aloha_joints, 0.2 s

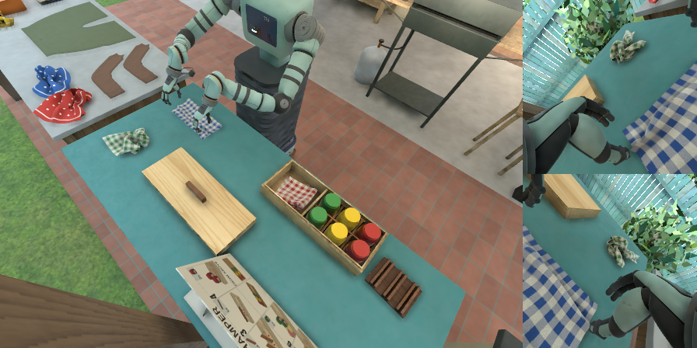R joints 51 32 -36 98 63 -108 83, 560 -127 849, -10 0 -99, 99 0 -10, 46, tips 13 10 105, 17 69 105, 3 68 105. L joints 51 22 -31 93 57 -112 80, 569 97 848, -11 0 -99, -99 0 11, 45, tips 12 -10 105, 18 -68 106, 3 -69 105. Torso joints 220. Base. Camera 1006 773 1646, -45 -33 -83, -68 73 7
[0.888, 0.386, -0.533, 1.617, 0.996, -1.953, 1.394, 0.56, 0.012, -0.010, 0.105, 0.018, -0.068, 0.106, 0.003, -0.069, 0.105, 0.897, 0.559, -0.631, 1.703, 1.097, -1.880, 1.454, 0.57, 0.013, 0.010, 0.105, 0.017, 0.069, 0.105, 0.003, 0.068, 0.105, 0.220, 0.000, 0.000, 0.000]

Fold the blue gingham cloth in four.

[0.887, 0.388, -0.528, 1.630, 0.999, -1.960, 1.399, 0.57, 0.013, -0.010, 0.105, 0.018, -0.068, 0.106, 0.003, -0.069, 0.105, 0.900, 0.559, -0.629, 1.709, 1.098, -1.887, 1.459, 0.57, 0.013, 0.011, 0.105, 0.017, 0.069, 0.105, 0.003, 0.068, 0.105, 0.220, 0.000, 0.000, 0.000]
